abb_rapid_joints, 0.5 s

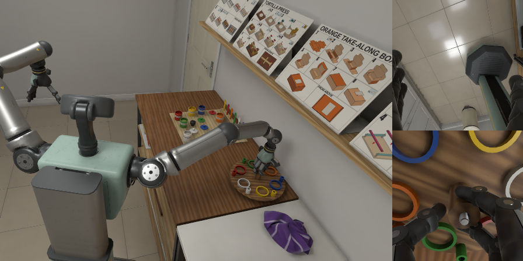R joints -50 129 -14 47 -44 64 -35, 443 -764 91, -3 4 -100, -58 81 5, 39, tips 0 -24 144, 23 6 144, 0 33 147, -23 2 143. L joints -18 146 21 88 -83 53 -158, 491 412 319, 0 0 -100, 0 -100 0, 126, tips 0 76 145, 23 -74 147, 0 -74 147, -23 -74 147. Torso joints 686. Base. Camera -695 -384 1104, 82 0 -58, 9 -99 12
T_ROB_R: MoveAbsJ [-49.6,129.0,-13.6,47.4,-43.6,64.0,-35.2], vmax, fine, tool0;
T_ROB_R: g_MoveTo 38.5;
T_ROB_R: Set_thumb [0.0,-23.6,144.4];
T_ROB_R: Set_index [23.0,6.2,144.5];
T_ROB_R: Set_middle [0.0,32.7,147.4];
T_ROB_R: Set_ring [-23.0,2.0,143.1];
T_ROB_L: MoveAbsJ [-17.7,146.5,21.2,88.2,-83.4,52.9,-158.2], vmax, fine, tool0;
T_ROB_L: g_MoveTo 126.1;
T_ROB_L: Set_thumb [0.0,75.7,144.9];
T_ROB_L: Set_index [23.0,-74.1,146.5];
T_ROB_L: Set_middle [0.0,-74.1,146.5];
T_ROB_L: Set_ring [-23.0,-74.1,146.5];
Set_torso [686.1];
Set_base [0.0,0.0,0.0];

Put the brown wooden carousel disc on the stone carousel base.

T_ROB_R: MoveAbsJ [-45.8,133.0,-19.9,45.2,-44.9,71.5,-37.0], vmax, fine, tool0;
T_ROB_R: g_MoveTo 60.0;
T_ROB_R: Set_thumb [0.0,-37.0,144.5];
T_ROB_R: Set_index [23.0,34.7,146.3];
T_ROB_R: Set_middle [0.0,41.7,146.4];
T_ROB_R: Set_ring [-23.0,35.2,146.2];
T_ROB_L: MoveAbsJ [-17.7,146.5,21.2,88.1,-83.4,52.9,-158.2], vmax, fine, tool0;
Set_base [0.0,-0.1,0.0];
